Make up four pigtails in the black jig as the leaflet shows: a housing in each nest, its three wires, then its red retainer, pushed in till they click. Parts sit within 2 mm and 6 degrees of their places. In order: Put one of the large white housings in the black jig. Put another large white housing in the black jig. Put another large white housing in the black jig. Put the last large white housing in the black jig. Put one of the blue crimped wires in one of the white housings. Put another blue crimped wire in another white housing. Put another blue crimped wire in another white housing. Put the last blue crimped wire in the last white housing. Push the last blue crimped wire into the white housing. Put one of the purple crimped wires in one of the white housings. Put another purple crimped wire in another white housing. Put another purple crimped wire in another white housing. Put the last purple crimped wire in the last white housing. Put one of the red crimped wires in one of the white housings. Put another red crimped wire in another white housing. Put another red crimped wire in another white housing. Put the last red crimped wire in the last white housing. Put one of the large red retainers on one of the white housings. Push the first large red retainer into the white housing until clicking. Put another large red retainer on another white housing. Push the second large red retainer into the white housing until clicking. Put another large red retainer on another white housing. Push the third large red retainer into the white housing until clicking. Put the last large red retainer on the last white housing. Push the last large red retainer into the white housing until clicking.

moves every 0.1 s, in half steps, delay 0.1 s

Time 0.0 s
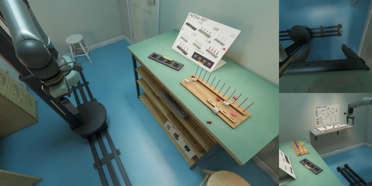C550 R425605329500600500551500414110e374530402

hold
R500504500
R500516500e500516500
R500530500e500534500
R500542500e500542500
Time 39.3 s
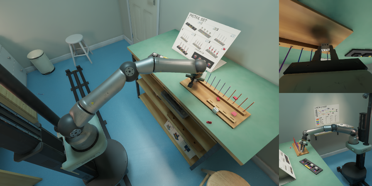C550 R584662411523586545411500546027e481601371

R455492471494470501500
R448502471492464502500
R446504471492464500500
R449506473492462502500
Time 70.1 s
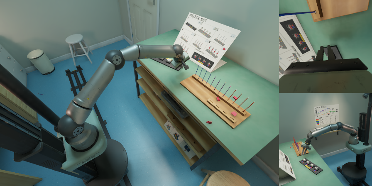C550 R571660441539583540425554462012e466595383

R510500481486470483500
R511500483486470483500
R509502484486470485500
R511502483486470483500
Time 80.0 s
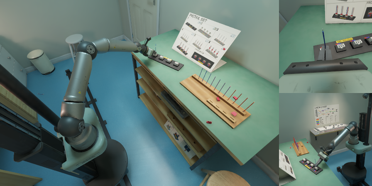C550 R523659490562559552565500424002e427591400

hold
hold
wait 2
R500502500
R500504500500500500510
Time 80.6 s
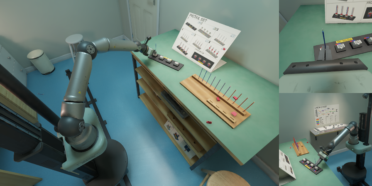C550 R523658490561559552565500424002e427591400

R500504500
hold
hold
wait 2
R494496481
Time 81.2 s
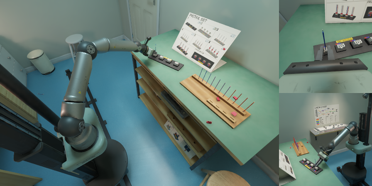C550 R523659490561559552565500424012e427591401

R493490459
R519490438502502500500
R556500428
R575504422500502500500
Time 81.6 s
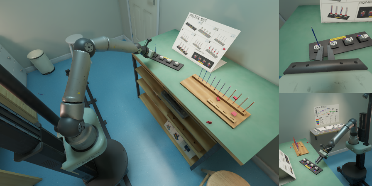C550 R528658478562559552564500423012e432582393

R574500420500502500500
R573502422500502500500
R575502422502504498500
R573502422
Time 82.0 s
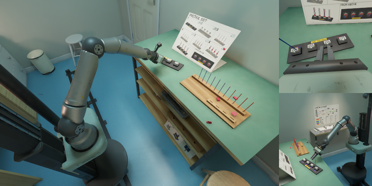C550 R544658461564558551562500422012e448577381

R572500420500502500500
R574500420500502500500
R573502422500502500500
R575502422502502500500
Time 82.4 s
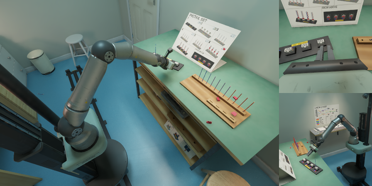C550 R560658443565557550561499421012e463575367

R575502422502502500500
R572502420502502500500
R570502421500502500500
R573502422500504500500
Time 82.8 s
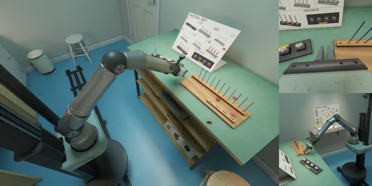C550 R576659425566557549559500420012e475578351

R570500427
R555504445502502498500
R540502466
R520502487
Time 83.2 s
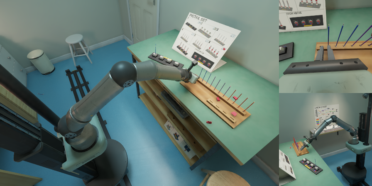C550 R589659413568556548558500419012e483582341

hold
hold
hold
hold
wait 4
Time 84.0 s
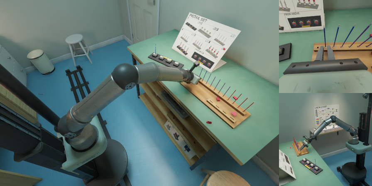C550 R589659413568556548558500419012e484583340

R505502505
R510502510500500502500
R511504512
R510500508
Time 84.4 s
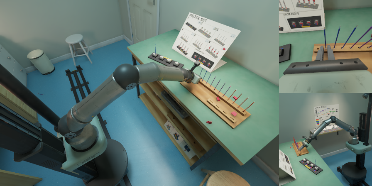C550 R591660414567556548558500418012e485585342

hold
hold
R500502500500500500488
hold
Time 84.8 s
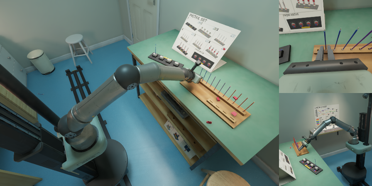C550 R592660415567556548558500418011e485585342

hold
hold
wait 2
R500488500
R500478500
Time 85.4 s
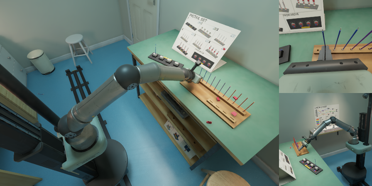C550 R592659415567556548558500418002e485585342

R498474500
R498476500
R487472505
R472472514
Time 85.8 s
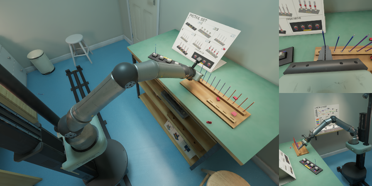C550 R591653415567556548558501419002e482582342

R453482539498500500500
R439496565
R431500577
R431500577
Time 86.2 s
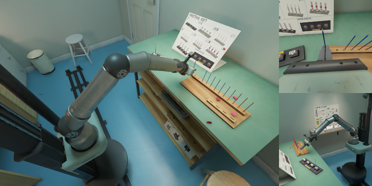C550 R578651427567556548558500419002e473576353

R429500577
R429500577
R431500577498500500500
R431500577
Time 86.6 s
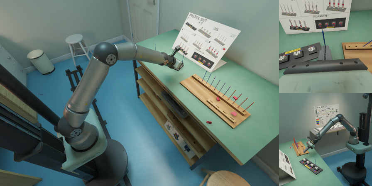C550 R563651444567557548558500419002e459575369

R431502577
R429500577
R431500577500502502500
R429502577
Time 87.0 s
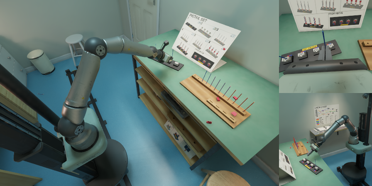C550 R547651462567557547558500418001e444577384

R431502575498500500500
R440502571
R468506556
R494512538
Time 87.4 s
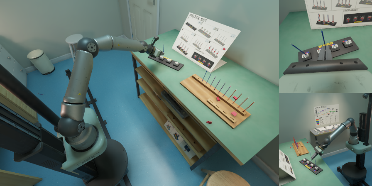C550 R535652477567558547558500418002e432584395

R506508517
hold
R500500500
hold
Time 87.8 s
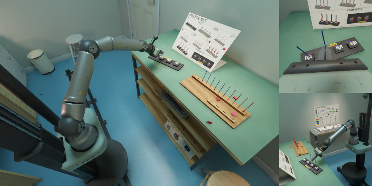C550 R536653479567558547558500418002e433587396

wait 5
R502502500
R502504500500500502500
R500506500
R500506500
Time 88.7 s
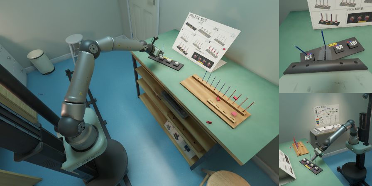C550 R536654479566558547558500418002e434587396

R500510500
R500510500
R500506500
hold
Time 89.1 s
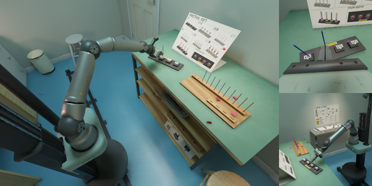C550 R536655479566558547558500418002e434587396

hold
hold
R500508500
R500518500498500500500
R500522500
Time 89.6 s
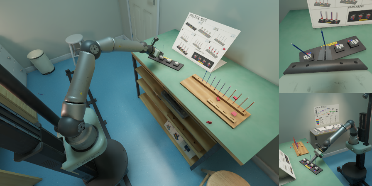C550 R536657479566559547558500418002e434588397

R500520500
R500520500
R500520500
R500510500
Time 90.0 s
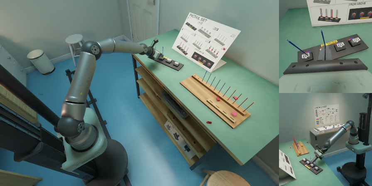C550 R536659479567558547558500419002e434589398

R500498500
R500496500
hold
hold
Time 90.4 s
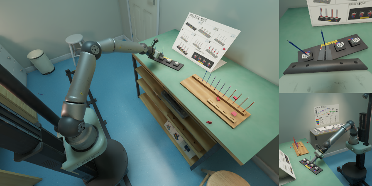C550 R536659479566559547558500418002e434589397

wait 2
R500508500
R500518500
R500524500
R500528500
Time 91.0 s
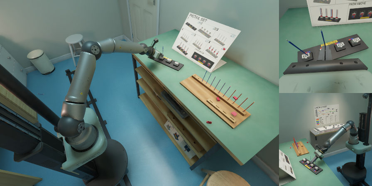C550 R536659479566558547558500419002e434589398

R500522500
R500510500
R500502500
R500496498
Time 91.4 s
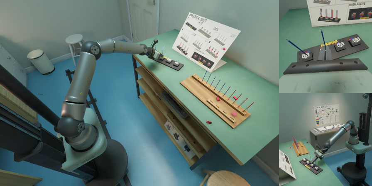C550 R536659479566558547558500418002e434589397

R500494498
hold
hold
hold
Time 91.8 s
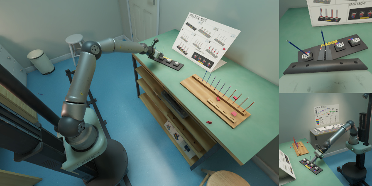C550 R536658479566559547558500419002e435589397

hold
R500502500
R500504500500500500510
R500504500
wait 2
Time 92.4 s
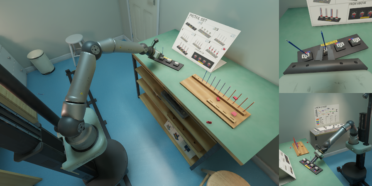C550 R536659479566559547558500419012e435589397

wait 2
R492496481
R491492459
R518492436
R557500424
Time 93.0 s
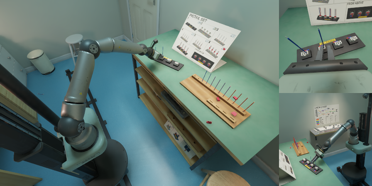C550 R536658473566559547558500419012e436583392

R573502416500500498500
R571500416
R571502416502500500500
R573502416
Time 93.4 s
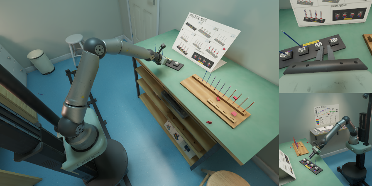C550 R551658455567558547558499418012e452577379

R571500416
R571500416
R571502416502498498500
R571504416
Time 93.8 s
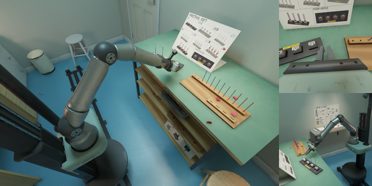C550 R567658436567557547558500418012e468576362

R571502416
R571502416
R571502416502500500500
R568502421
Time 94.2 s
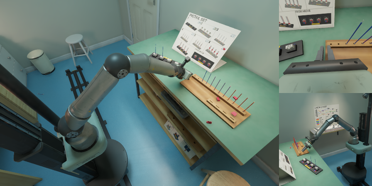C550 R583659417567557548558500419012e480580343

R557502442
R539502465
R519502485
R507500494
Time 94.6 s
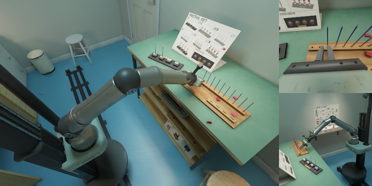C550 R593659406567556548558500419012e487585334

hold
hold
hold
hold
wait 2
